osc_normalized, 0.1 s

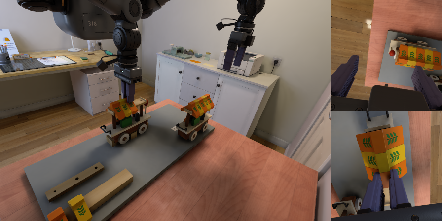R 378 -112 198, 0 0 -100, -100 0 0, 15. L 604 237 331, 0 0 -100, 0 -100 0, 94. Base. Camera 839 -454 486, -54 67 -51, 74 66 9

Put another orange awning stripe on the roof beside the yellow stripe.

[0.009, 0.000, 0.028, -0.004, -0.004, 0.001, 1.00, 0.000, 0.000, 0.000, 0.000, 0.000, 0.000, -1.00, 0.000, 0.000, 0.000]
